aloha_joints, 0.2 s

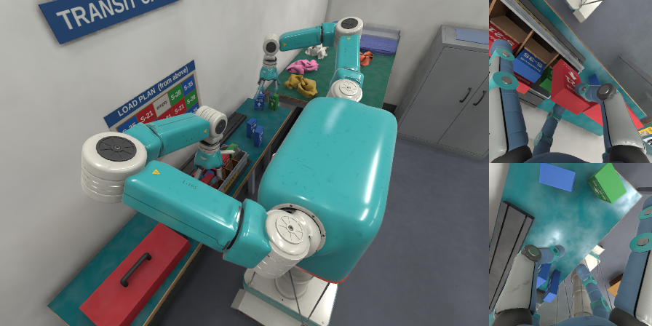R joints 103 100 -105 107 -71 77 34, 390 -472 150, 1 6 -100, -98 21 1, 26, tips 0 -19 123, 96 0 108, 0 20 123, -92 0 112. L joints 111 40 -91 119 -76 81 -83, 345 96 148, 8 18 -98, -100 1 -8, 19, tips 0 17 123, 87 0 116, 0 -16 124, -87 0 116. Torso joints 428. Base. Camera -2 472 744, 33 -60 -73, -88 -47 -2
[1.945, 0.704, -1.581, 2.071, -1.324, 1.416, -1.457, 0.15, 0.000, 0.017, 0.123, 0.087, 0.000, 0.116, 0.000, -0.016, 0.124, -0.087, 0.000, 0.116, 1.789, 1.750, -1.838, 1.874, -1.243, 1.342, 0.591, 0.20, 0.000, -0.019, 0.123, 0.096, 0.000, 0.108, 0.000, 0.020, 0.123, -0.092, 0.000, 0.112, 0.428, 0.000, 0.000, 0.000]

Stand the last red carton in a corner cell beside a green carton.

[1.942, 0.704, -1.583, 2.071, -1.328, 1.414, -1.456, 0.04, 0.000, 0.013, 0.122, 0.087, 0.000, 0.116, 0.000, -0.010, 0.121, -0.087, 0.000, 0.115, 1.728, 1.785, -1.837, 1.738, -1.267, 1.349, 0.452, 0.21, 0.000, -0.019, 0.123, 0.097, 0.000, 0.108, 0.000, 0.020, 0.123, -0.096, 0.000, 0.108, 0.428, 0.000, 0.000, 0.000]
